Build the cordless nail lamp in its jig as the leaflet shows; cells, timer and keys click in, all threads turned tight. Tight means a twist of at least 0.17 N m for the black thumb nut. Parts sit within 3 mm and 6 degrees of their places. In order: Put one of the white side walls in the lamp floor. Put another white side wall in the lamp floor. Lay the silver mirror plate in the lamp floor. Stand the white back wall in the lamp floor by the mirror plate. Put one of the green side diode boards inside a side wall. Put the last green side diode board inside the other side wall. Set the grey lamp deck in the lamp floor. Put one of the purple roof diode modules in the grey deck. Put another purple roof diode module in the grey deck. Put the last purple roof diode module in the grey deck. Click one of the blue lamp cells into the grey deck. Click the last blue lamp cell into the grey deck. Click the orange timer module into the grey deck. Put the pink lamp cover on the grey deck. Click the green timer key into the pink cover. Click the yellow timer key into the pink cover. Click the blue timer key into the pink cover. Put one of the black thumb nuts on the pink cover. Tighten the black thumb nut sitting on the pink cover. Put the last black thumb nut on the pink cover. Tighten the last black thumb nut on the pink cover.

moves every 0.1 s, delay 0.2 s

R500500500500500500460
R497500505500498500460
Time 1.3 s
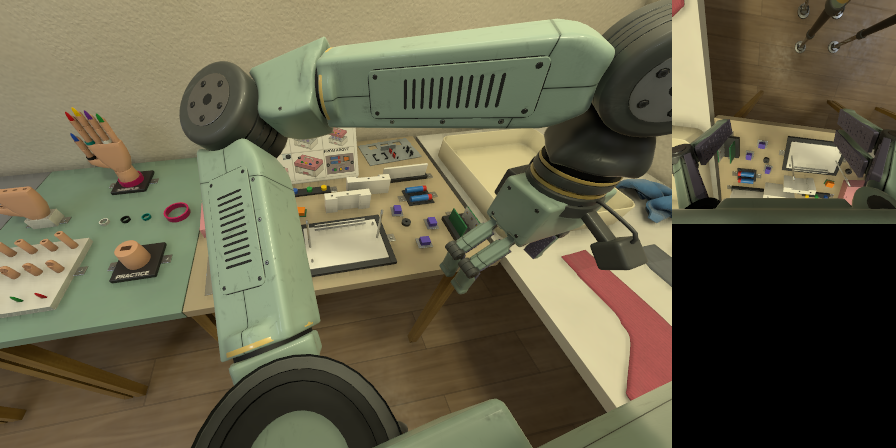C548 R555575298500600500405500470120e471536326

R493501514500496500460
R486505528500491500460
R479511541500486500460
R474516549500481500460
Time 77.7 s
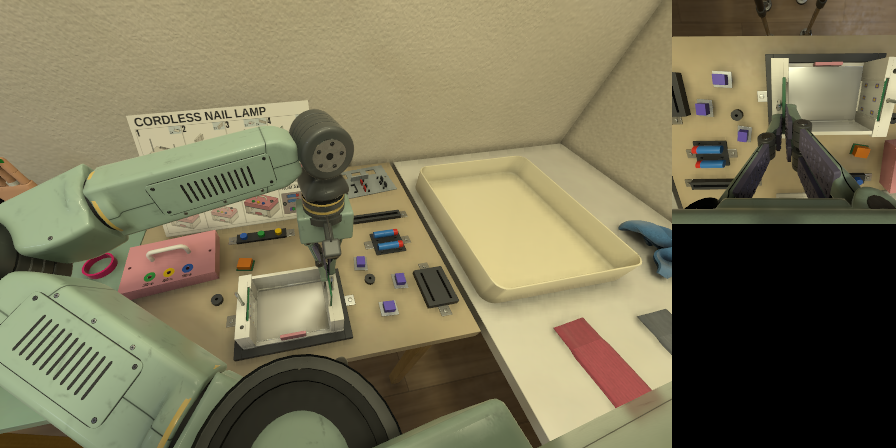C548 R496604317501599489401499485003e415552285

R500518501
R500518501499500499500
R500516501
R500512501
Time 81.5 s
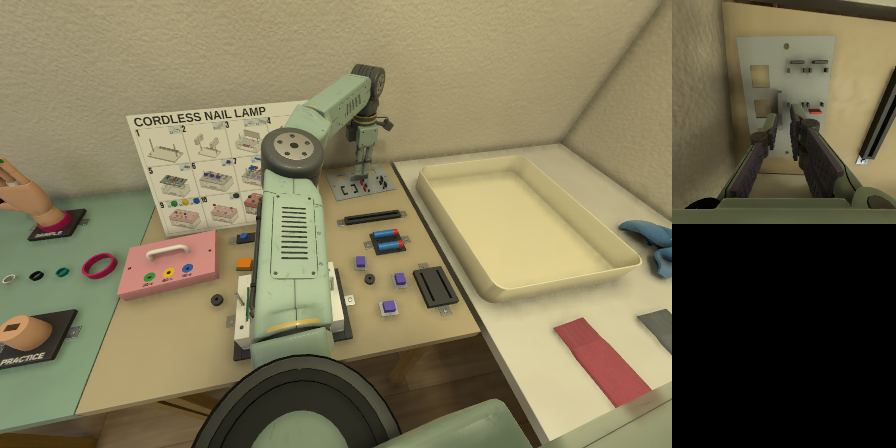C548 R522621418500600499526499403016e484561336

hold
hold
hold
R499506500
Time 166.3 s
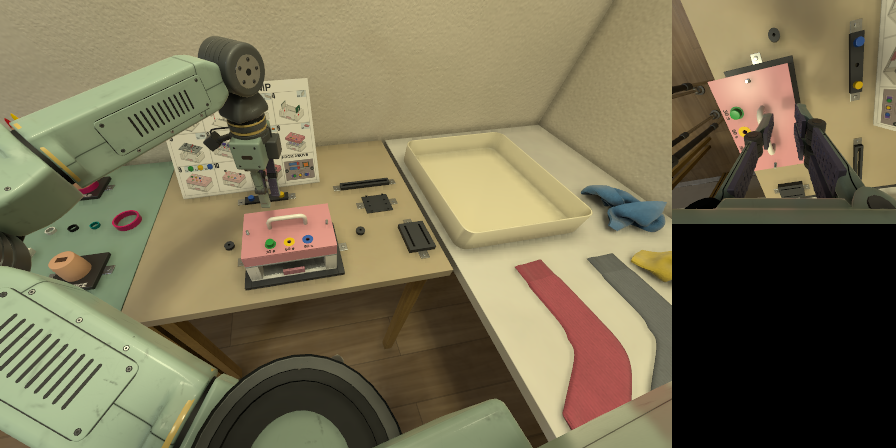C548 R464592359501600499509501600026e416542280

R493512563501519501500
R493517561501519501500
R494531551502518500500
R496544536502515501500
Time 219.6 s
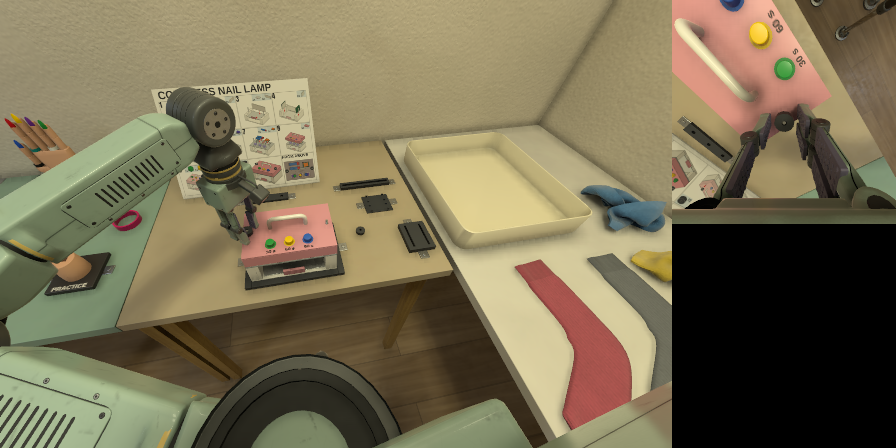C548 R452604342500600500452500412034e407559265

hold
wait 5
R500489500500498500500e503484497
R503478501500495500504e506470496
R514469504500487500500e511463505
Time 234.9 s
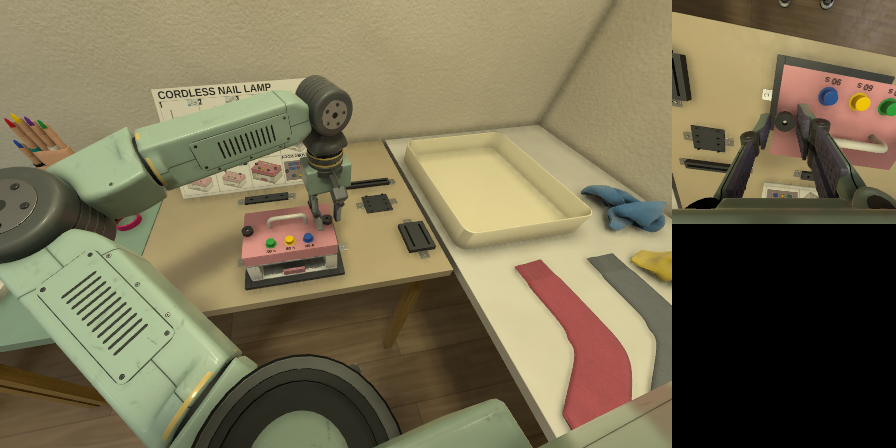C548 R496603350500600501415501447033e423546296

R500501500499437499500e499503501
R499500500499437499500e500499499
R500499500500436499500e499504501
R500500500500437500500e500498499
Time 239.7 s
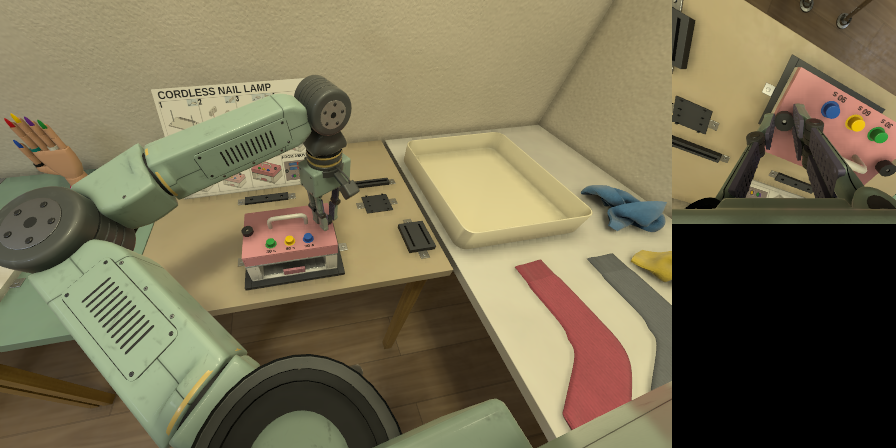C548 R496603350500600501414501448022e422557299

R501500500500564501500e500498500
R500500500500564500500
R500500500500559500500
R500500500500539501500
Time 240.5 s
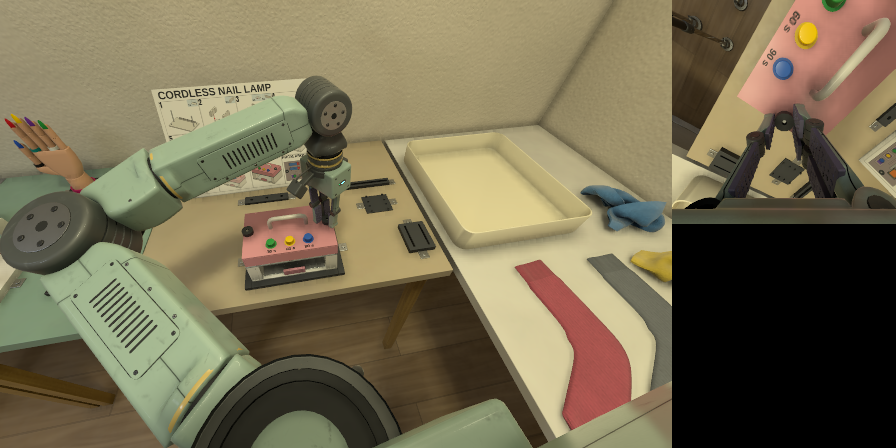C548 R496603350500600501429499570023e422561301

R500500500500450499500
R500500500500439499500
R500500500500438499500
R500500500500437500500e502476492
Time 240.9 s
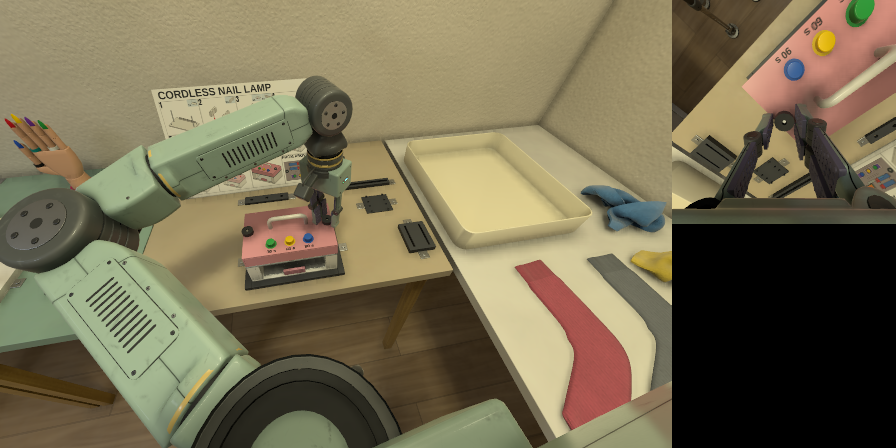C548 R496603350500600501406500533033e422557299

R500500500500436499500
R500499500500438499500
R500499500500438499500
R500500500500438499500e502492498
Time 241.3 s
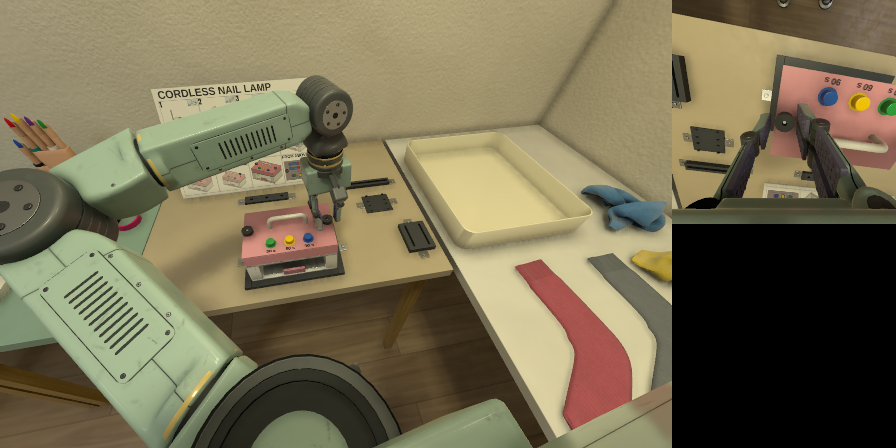C548 R496603350500600501415501448033e423547296

R500500500500438499500e500497499
R500500500500438499500e499504501
R499500500499437499500e501499500
R500500500499438499500e499504501
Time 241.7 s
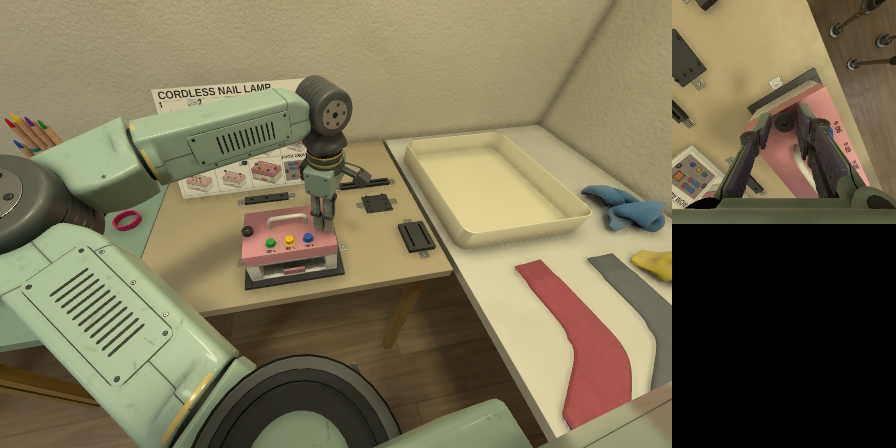C548 R496603350500600501486501401033e423545295

R500500500500438500500e500497499
R500500500500437500500e500501501
R500500500500438500500e500498499
R500500500500438499500e500503501
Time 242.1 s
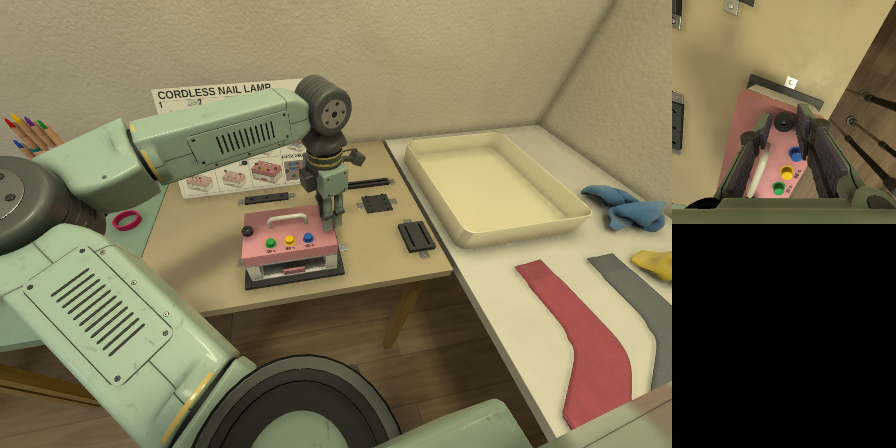C548 R496603350500600501559500419033e424545295

R500500500500438499500e500499499
R500500500500438499500e499504501
R500500500500437500500e500499500
R500500500500438500500e501498500
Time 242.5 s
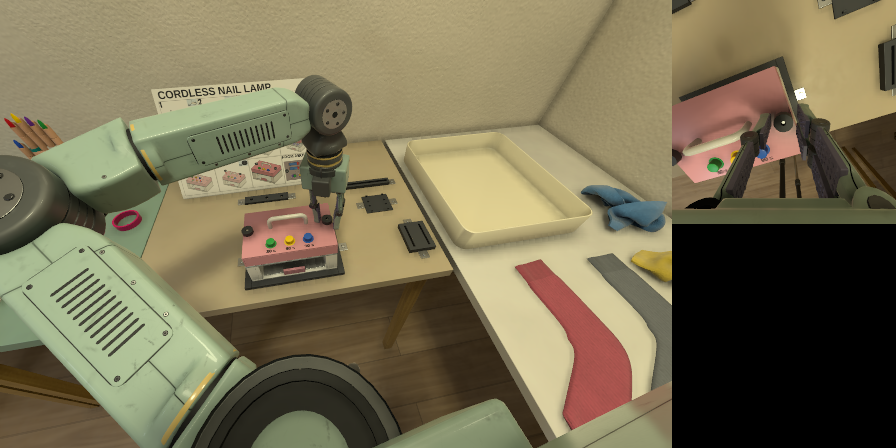C548 R496603350500600501600499505033e423545295

R500500500500437499500e501497499
R500500499500438499500e500501500
R500500500499437499500e500502501
R500500500499437499500
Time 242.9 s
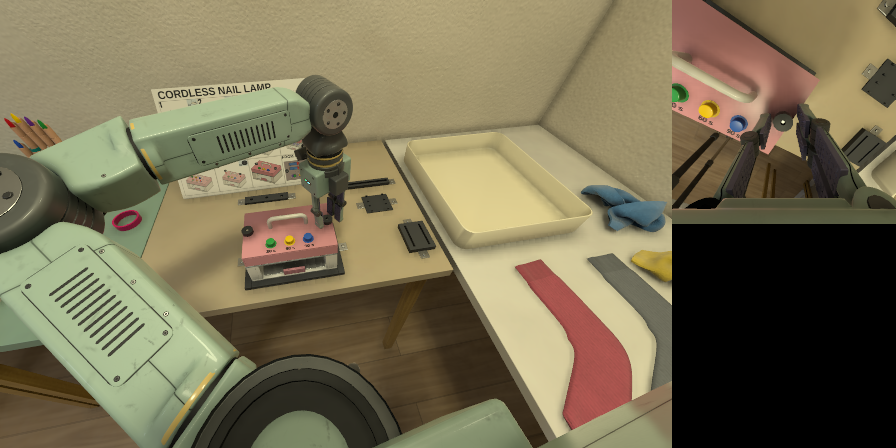C548 R496603350500600501560499580033e423545295

R500500500500446500488e503486496
R500500500500486500500
R500500500500532500500
R500501500500558500500
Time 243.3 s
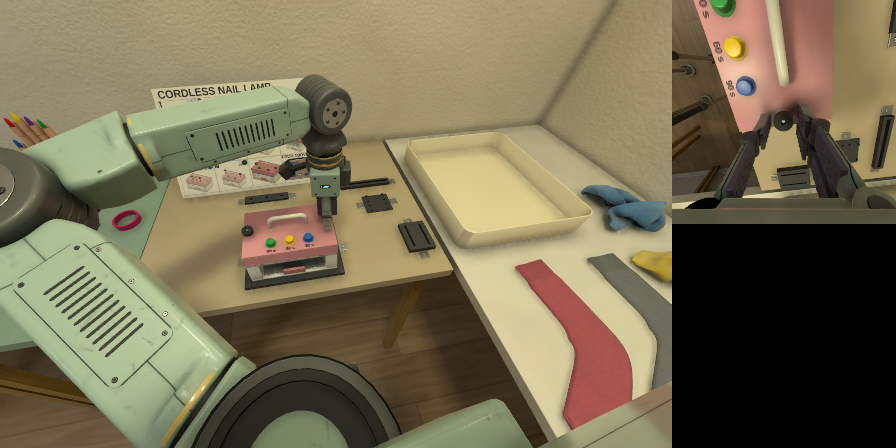C548 R496603350500600501486499599030e424542295

R500500501501563501500
R500500501501564501500
R500500501501564500497e497524507
R500500501500564500500
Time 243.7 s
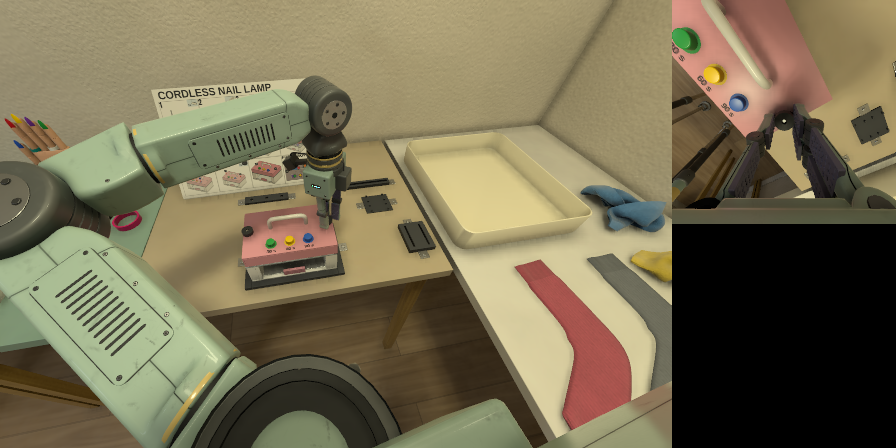C548 R496603349500600501559499581023e423550297

R500500501500564500500
R501500501501563500500e501504502
R501500501501563500500
R501500501501563500500e501501501
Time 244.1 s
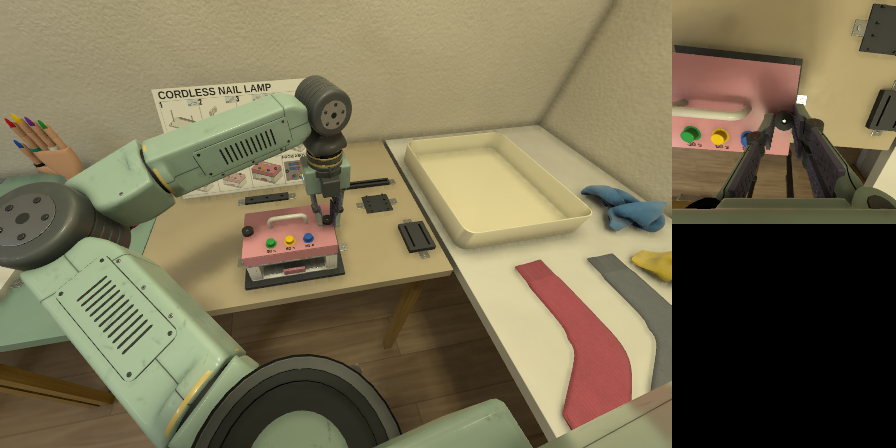C548 R496603349500600500600500504023e422557299

R501500501500564500500e501497500
R502500501500564500500
R502500501501563500500e500497499
R502500501501565500500
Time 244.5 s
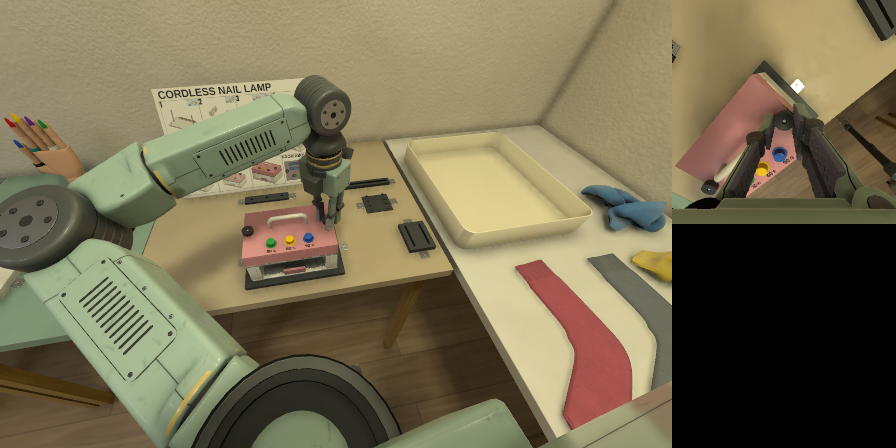C548 R496603349500600500567500426023e422557299

R502500500501565500500e500500500
R502500500500564500500e500499500
R502500500500564500500
R502500500500562500500e500497499
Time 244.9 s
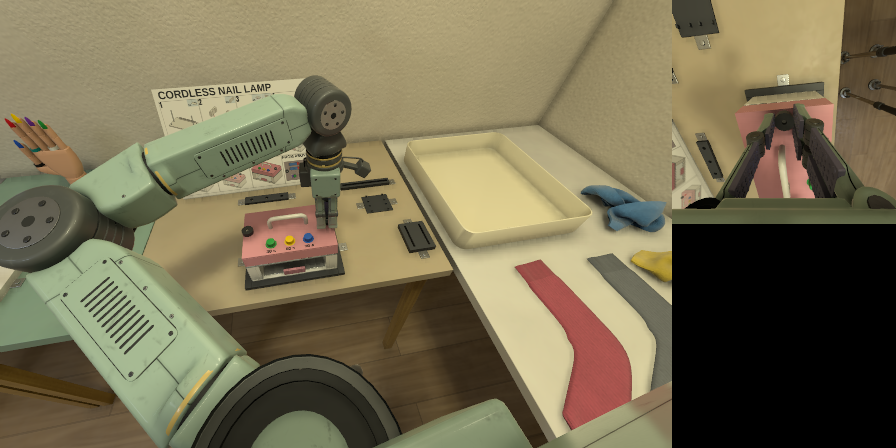C548 R496603350500600501483501402023e422557299

R501500499500564500500e501499500
R501500499500564501500e500502501
R501500499500563501500e500499500
R501500500500563500500
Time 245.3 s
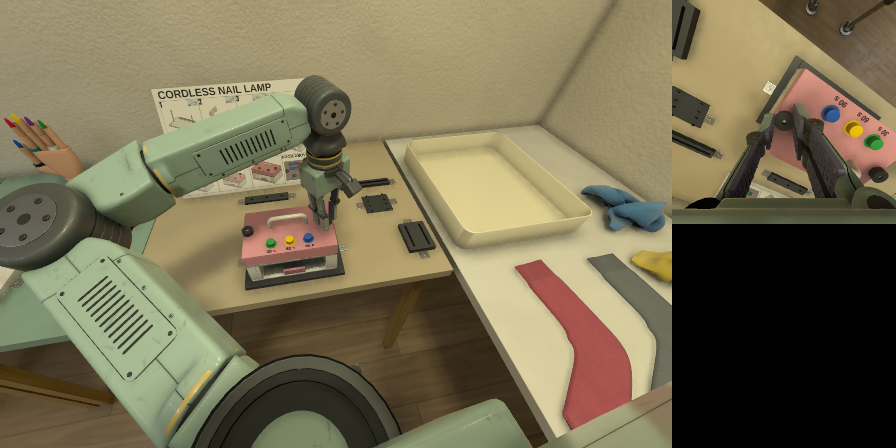C548 R496603350500600501413501451023e422557299

R501500500500563500500e500509503
R500500500500563501500
R500500500500556501510
R500500500500514500500
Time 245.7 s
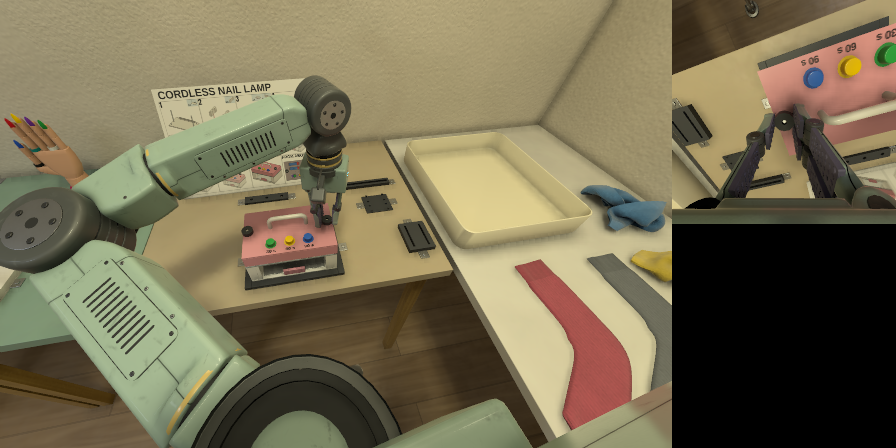C548 R496603350501600501407500537023e422560300

R500500500500472500500
R500500500500459500500
R500500500500469500500
R500500500500476499500
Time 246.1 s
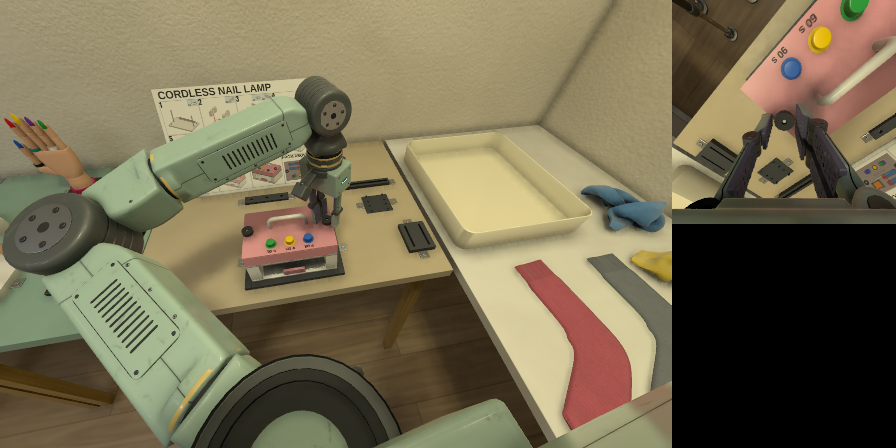C548 R496603350500600501413500550033e422561300

R500500500500479500500
R500500500500480500500
R500500500500477500500
R500500500500463499500
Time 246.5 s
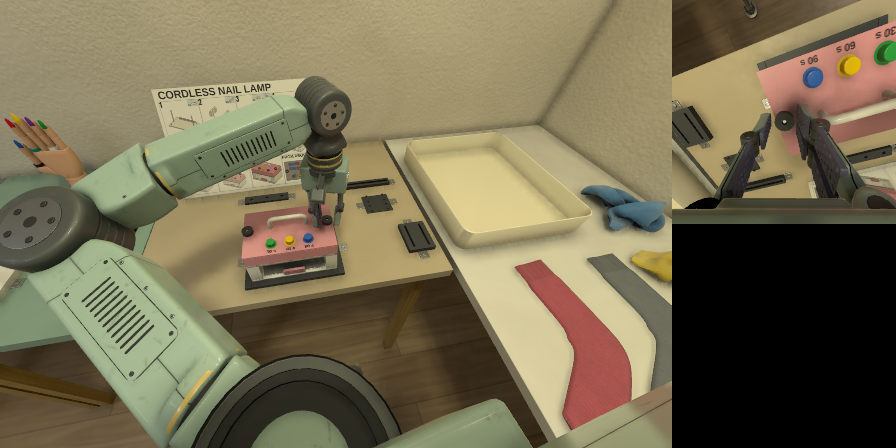C548 R496603350500600501400500509033e422557299

R500500500500448499500
R500500500500438499500
R500500500500437500500
R500499500500436500500
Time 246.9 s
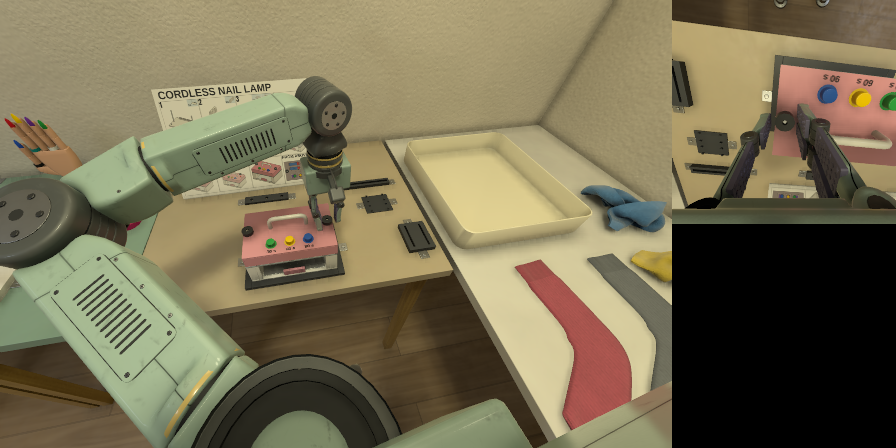C548 R496604350500600501412501453033e422551297

R500500500500437499500e502487495
R500500500500437499500e500495497
R500500500500437499500e500501500
R500500500500436499500e501499500
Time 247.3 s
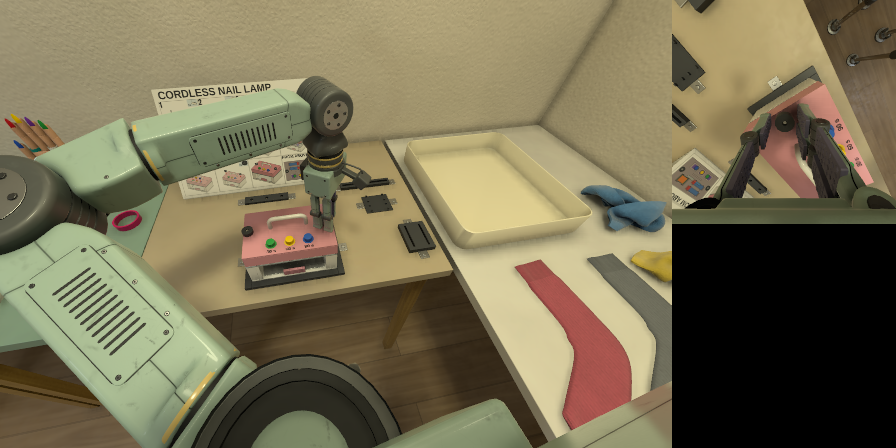C548 R496603350500600501481501402033e423545295

R500500500500437499500e500497498
R499500500500437499500e501499500
R500500500500437500500e500499500
R500500500500438500500e500501501
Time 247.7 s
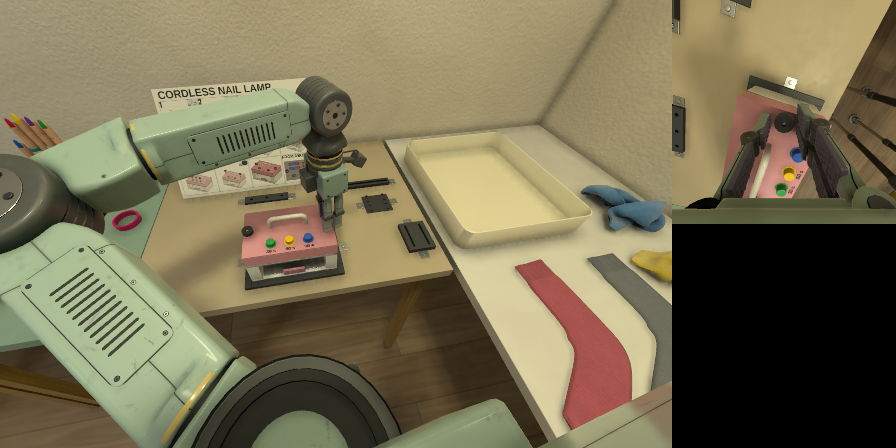C548 R496603350500600501565501424033e423545295

R500500500500436499500e500500500
R500500500500436499500e499503500
R500500500500437499500e500500500
R500500500500438499500e500502501
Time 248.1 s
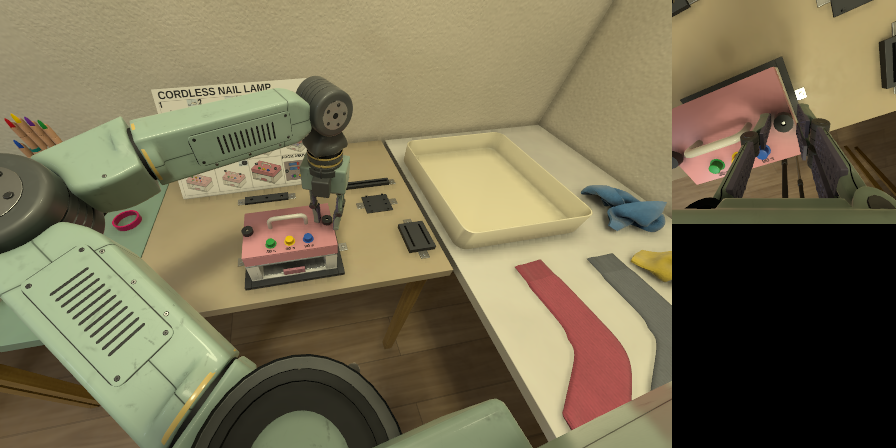C548 R496603350500600501600500503033e423545295

R500500500500436499500e500499500
R500500499499436499500e500502501
R500500500499436499500e502495499
R500500500500437500500
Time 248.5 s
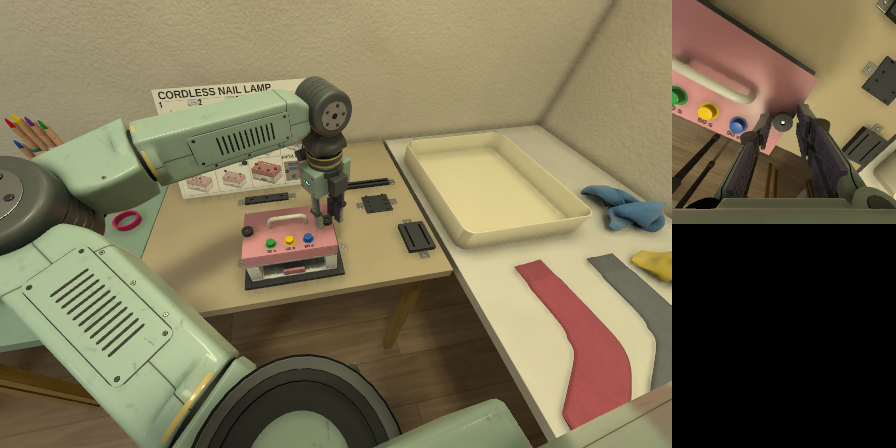C548 R496604350500600501561499579033e423545295

R500500500500440500500
R500499499500461500500
hold
R500500500500497499500
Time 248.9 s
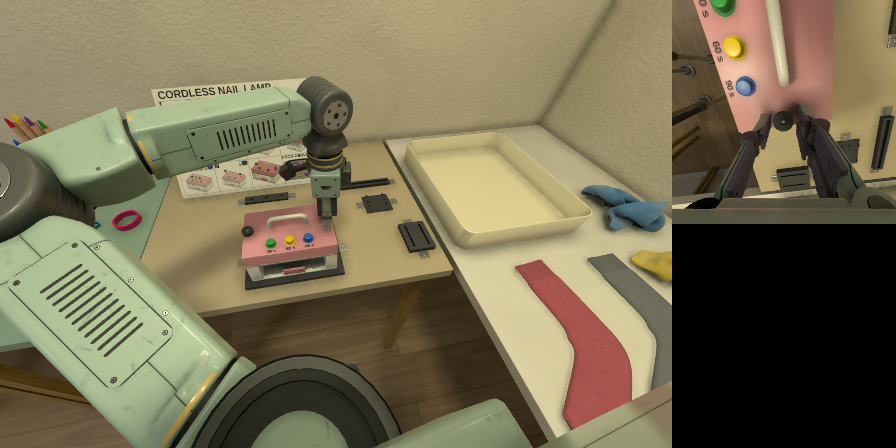C548 R496603350500600501482499598033e425538293

hold
R500500500500500500500
R500500500500505500488
R500500500500525501500
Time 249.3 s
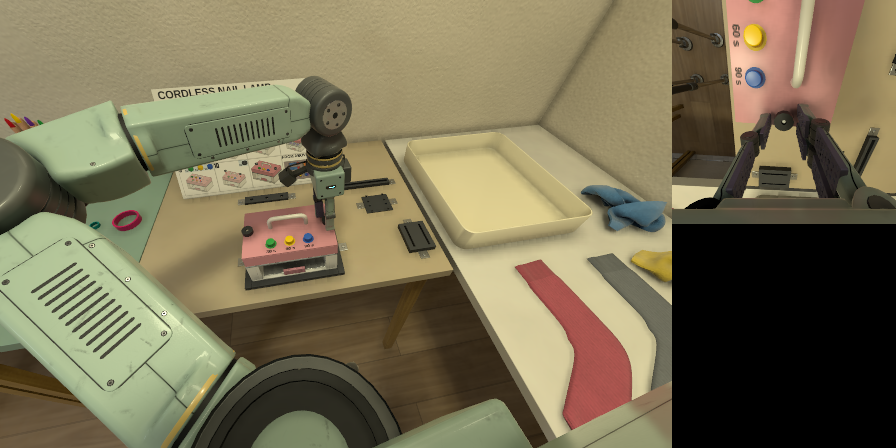C548 R496603350501600501475499597033e425538293

R500500500500547501500e495521508
R500501501500560501500
R500501501500559500500
R500501501500547500500
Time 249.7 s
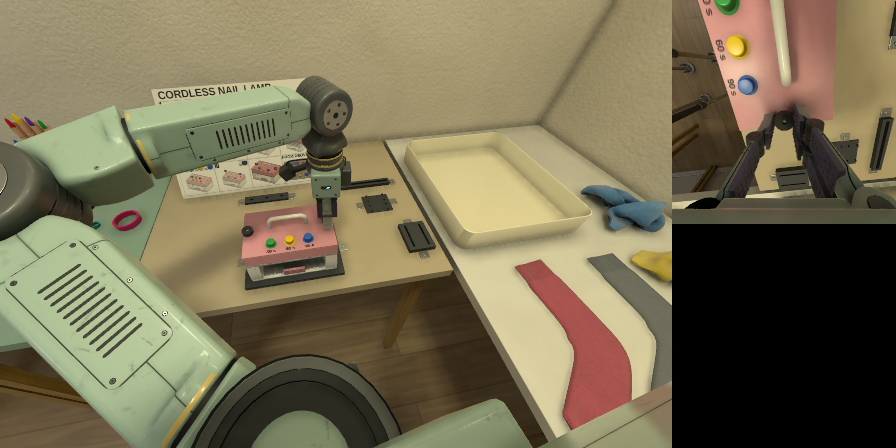C548 R496603349500600501518499598023e424544295

R500501501500531500497
R500501501500523500500
R500501501501520500500
R501501501501520500500
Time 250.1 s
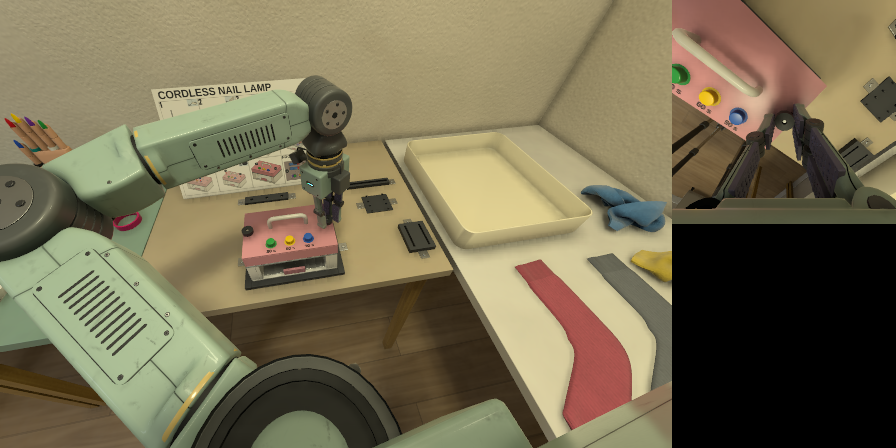C548 R496603349500600500570500571023e423549297

R501500501500524500500
R501501501500537500500e499516506
R501501501500552500500
R501501501501560500500
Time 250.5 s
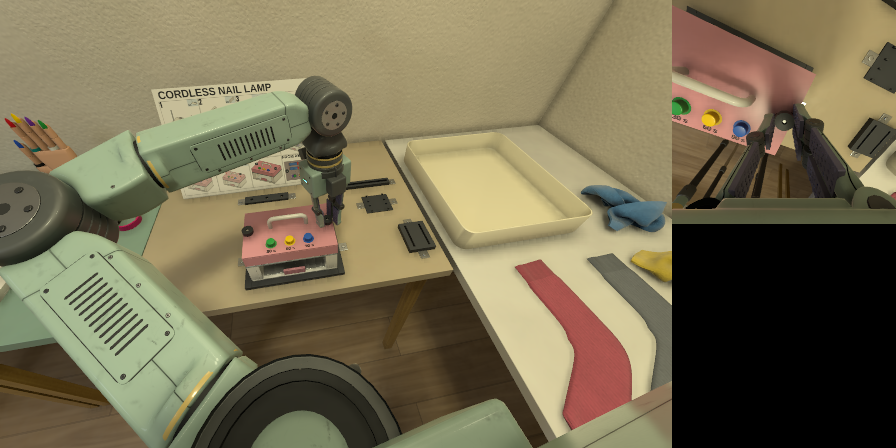C548 R496603349500600500589500545023e422553298

R501501501500561500500e500502501
R501501501500563500500
R501501501500560500500e500500500
R502501501501547500500e501493498
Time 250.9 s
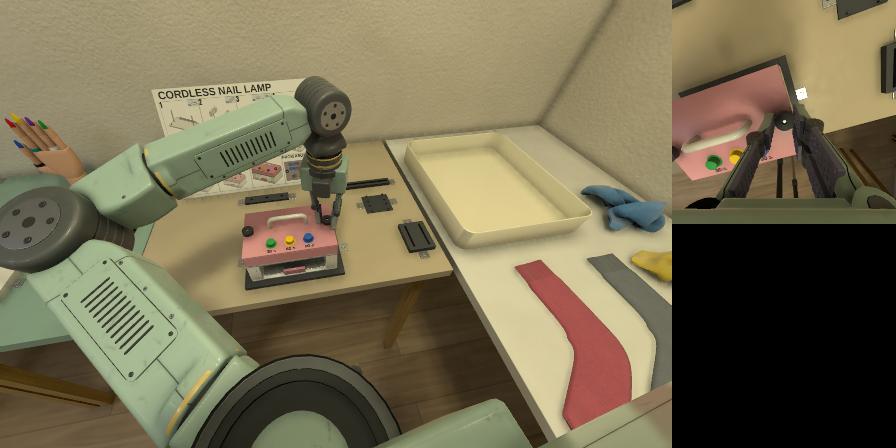C548 R496603349500600500593500464023e422557299

R502500500501531500500
R502500500500523500500
R502500500500520500500
R502500500500520500500
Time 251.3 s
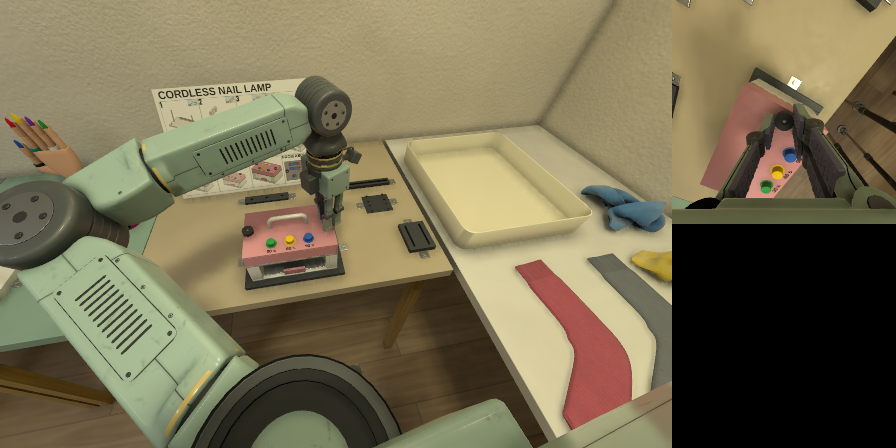C548 R496603350500600501557501418023e422556299

R502500500500523499500
R502500500500537499500e500498499
R502500500500552500500e499499499
R502501500500561500500e500502501
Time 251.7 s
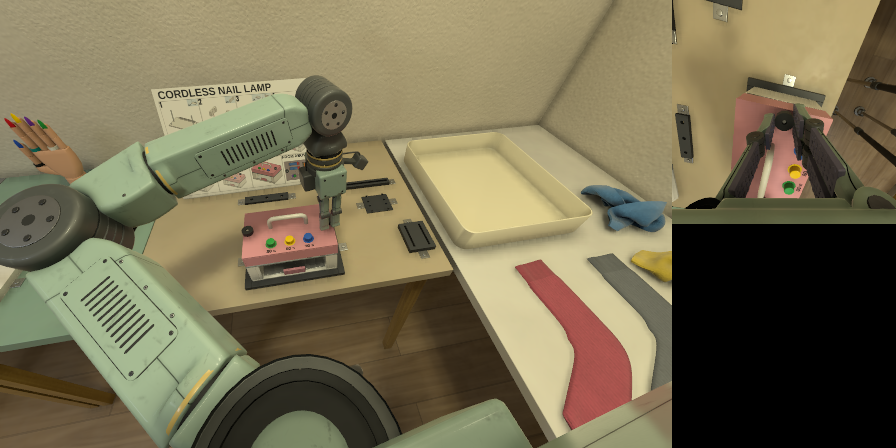C548 R496603350500600501528501404023e422557299

R501501500500563500500e500498499
R501501500500563500500
R501500499500561500500e500500500
R501500499500547500500e500494498
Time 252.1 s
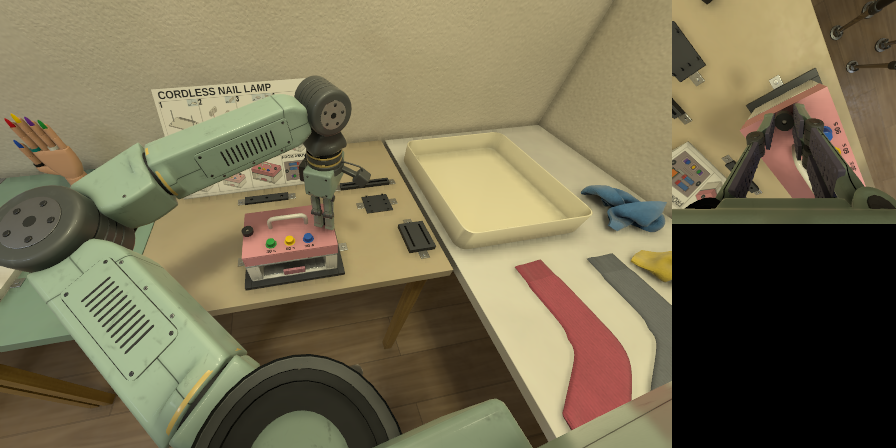C548 R496603350500600501448501415023e422557299

R501500499500531500500
R501500499500523500500
R501500500500521500500
R501500499500520500500
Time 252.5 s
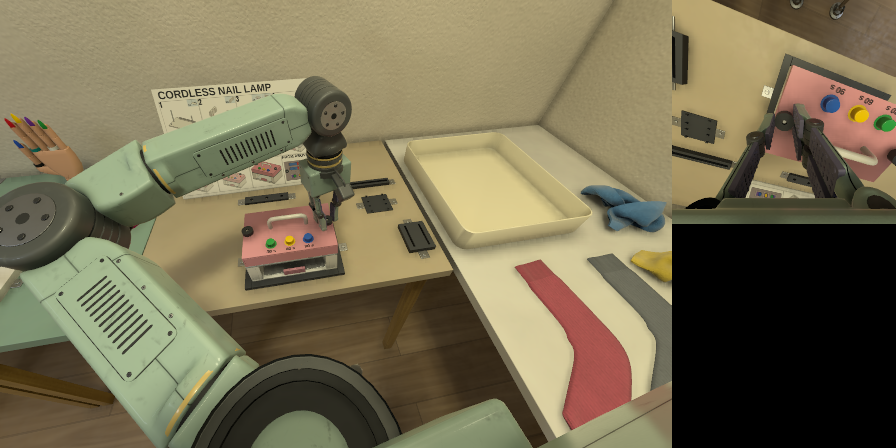C548 R496603350500600501409501459023e422557299

R500500500500523500500
R500500500500537501500e500493498
R500501500500552501500e501494499
R500500500500561501500
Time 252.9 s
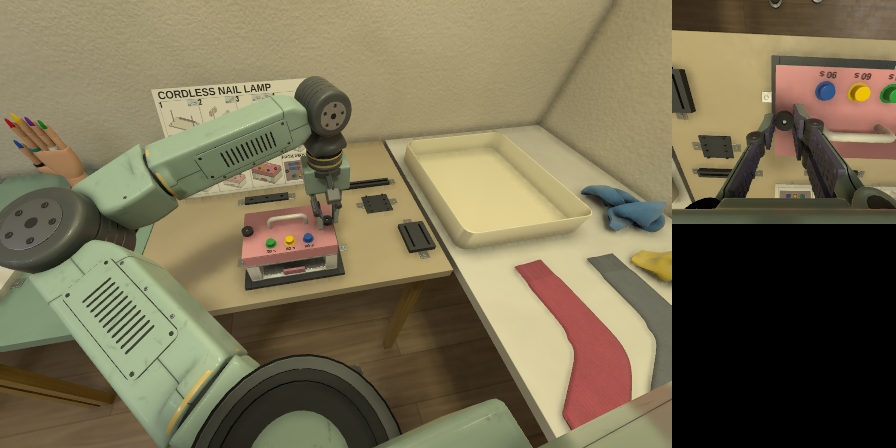C548 R496603350500600501400501490023e422558299

R500500500500554500510
R500500500500513500500
R500500500500471500500
R500500500500459500500
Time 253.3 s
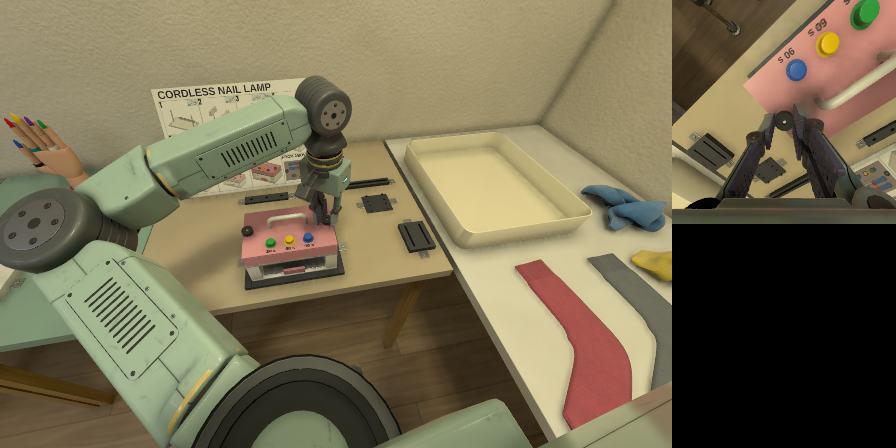C548 R496603350501600501420500560025e422560300

R500500500500468500500
R500500500500477500500
R500500500500479499500
R500500500500479499500
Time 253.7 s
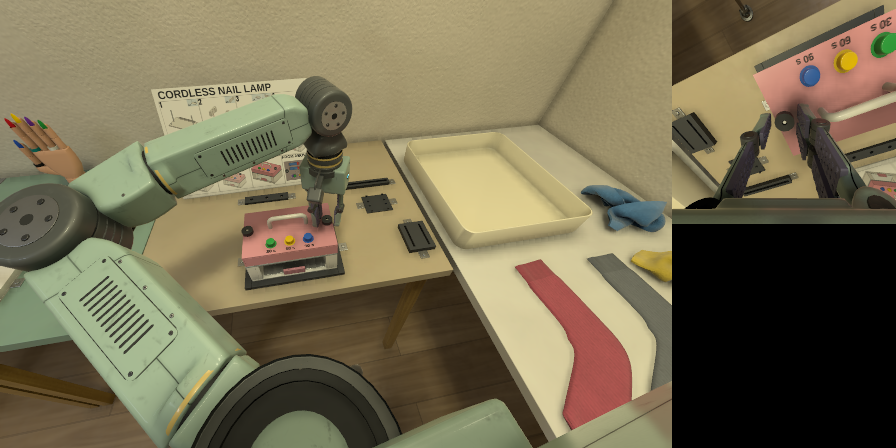C548 R496603350500600501401500516033e422556299

R500500500500477500500
R500500500500463500500
R500500500500447499500
R499500500500439499500
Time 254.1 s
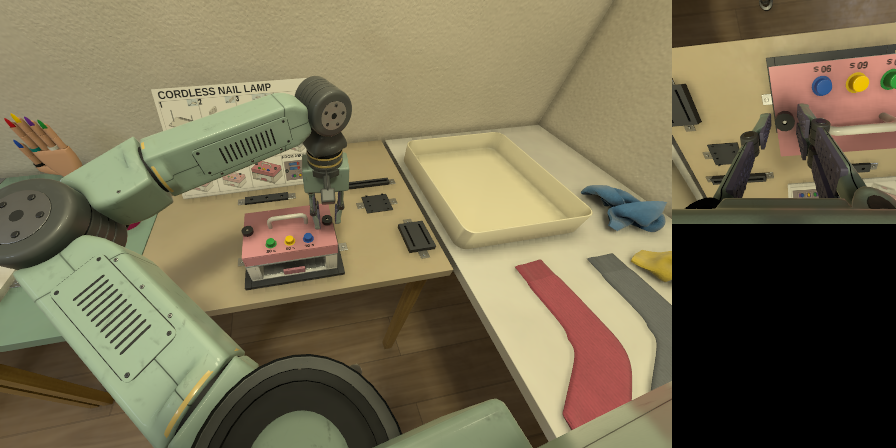C548 R496603350500600501401500483033e423552298

R500500500500438499500
R500500500500436499500e503487496
R500500500500436499500e502492498
R500500500499437499500e500501501
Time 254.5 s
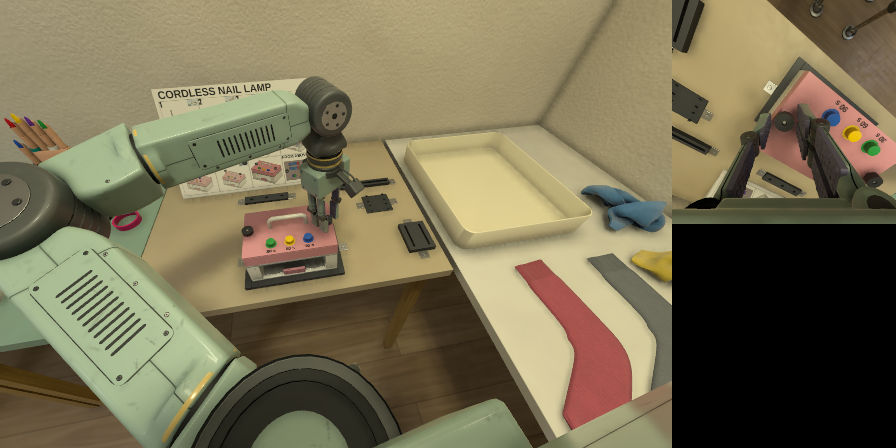C548 R496603350500600501448501415033e423545295

R500500500499437499500e500499500
R500500500500438500500e500503501
R500500500500436500500e500499499
R500500500500437499500e499504501
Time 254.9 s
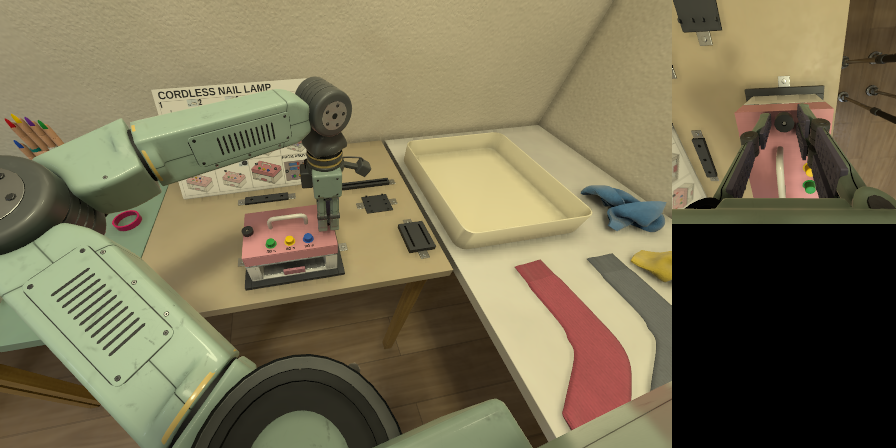C548 R496604350501600501522500403033e423545295

R500500500500437499500e500498499
R500500500500437500500e500498499
R500500499500437500500e501499500
R500500500500437499500e500501500
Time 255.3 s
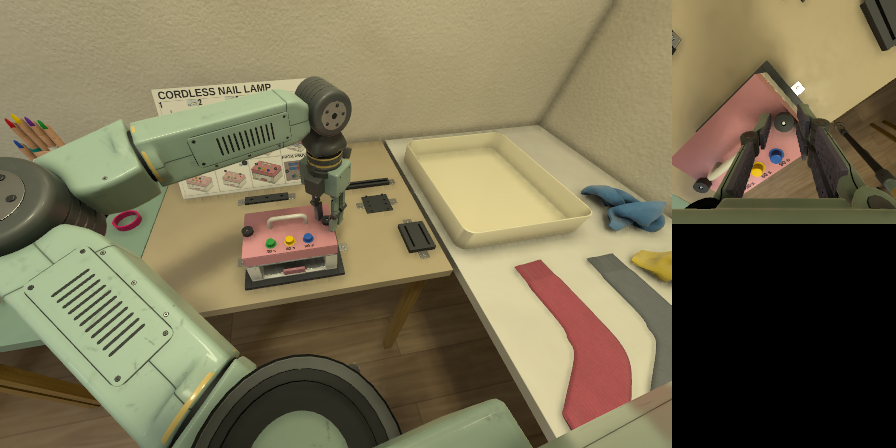C548 R496604350500600501594500467033e424545295

R500500500500438499500e499501500
R500500500500437499500e500501501
R500500500500437499500e500501501
R500500500499436499500e501496499
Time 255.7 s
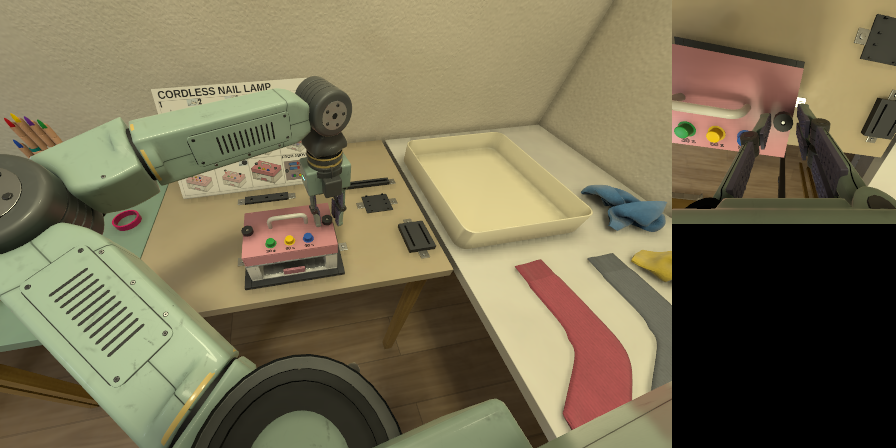C548 R496603350500600501585499552033e423545295

R500500500499436499500e501499500
R500500500500436500500e502495499
R500500500500445500488
R500500500500487500500
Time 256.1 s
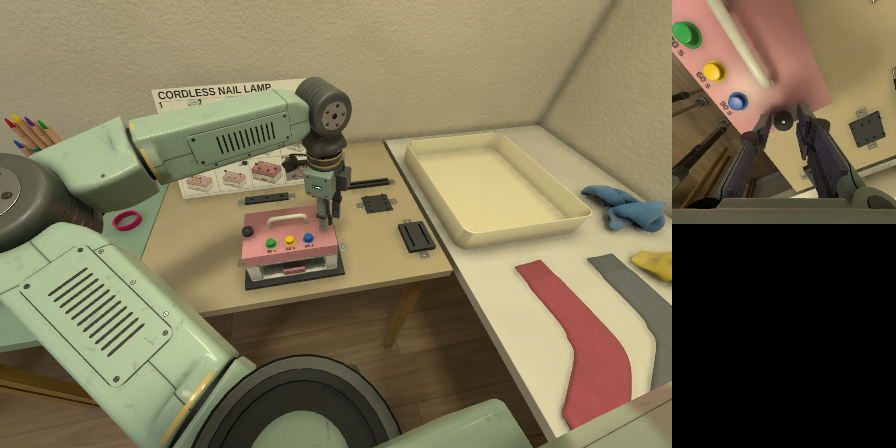C548 R496603350501600501512499599033e424544295

R500500500500531500500
R500500500500557500500
R500500501500563501500e496525509
R500500501500564501500
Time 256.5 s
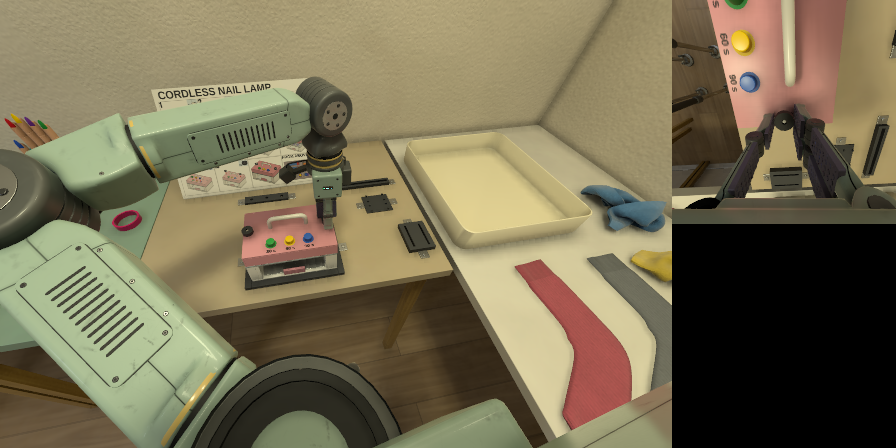C548 R496603349500600501510499600023e423546296

R500500501501562500497
R500500501501548500500
R500500501501532500497
R501500502500523500500
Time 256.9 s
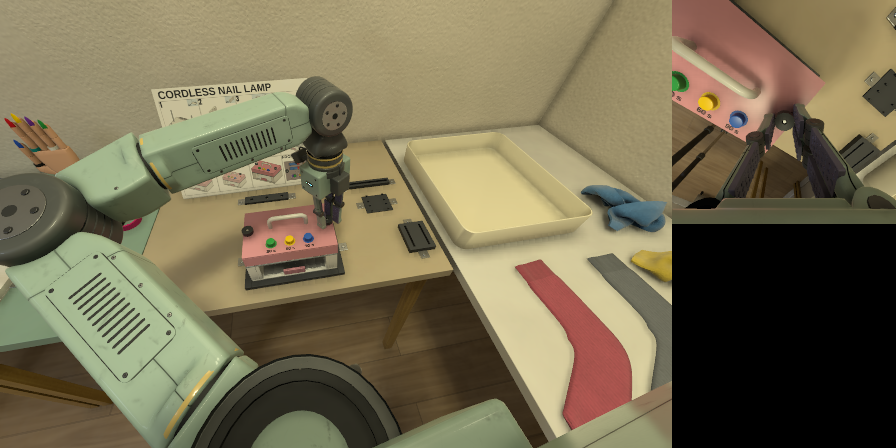C548 R496603349500600501582499557023e422554298

R501500502500521500500
R501500501500521500500
R501500501501524500500
R501500501501537500500e500498499
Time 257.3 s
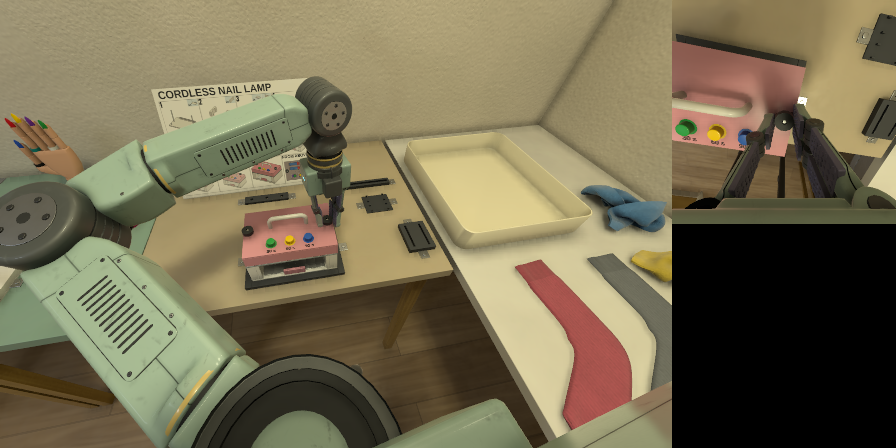C548 R496604349500600500596500527023e422557299

R501500501501550500500
R501500501500546500500
R501500501500533500500
R502500501500524500500e500498500
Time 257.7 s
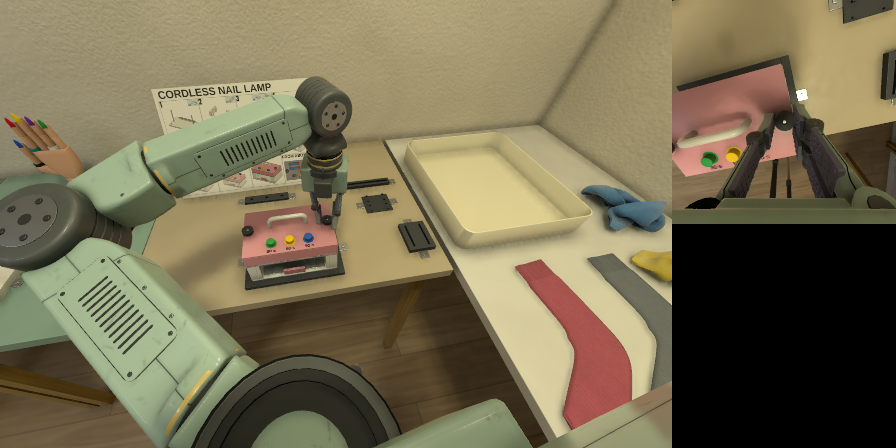C548 R496603349500600501596500473023e422558299

R502500501500521500500e500489497
R502500501500521500500e499489496
R502500501500523499500
R502500500500538499500
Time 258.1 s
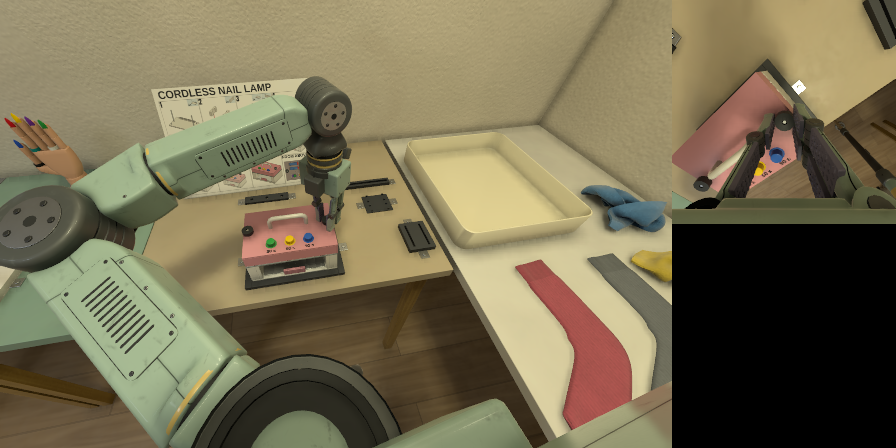C548 R496604350500600500582501442023e422556299

R502500500501550500500e500500500
R502500500501546500500e500494498
R502500500500532500500
R502500500500524500500
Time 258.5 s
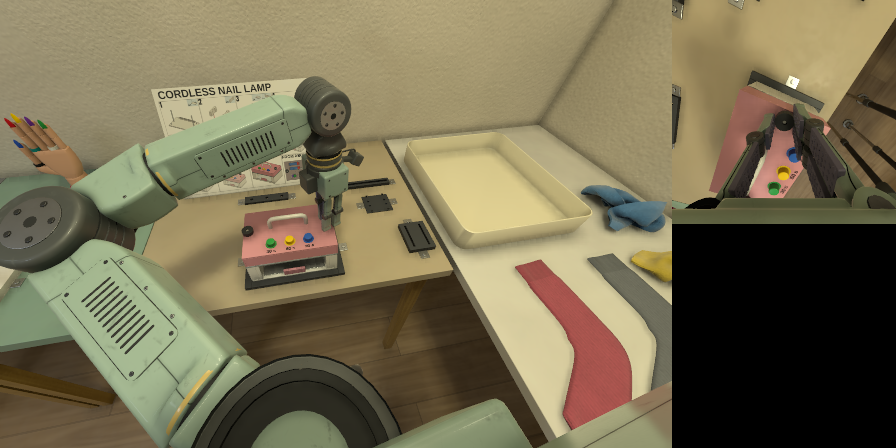C548 R496604350500600501539501408023e422556299

R502500500500521500500
R501500500500521499500
R501500500500521499500
R501500499500522500500e500495498
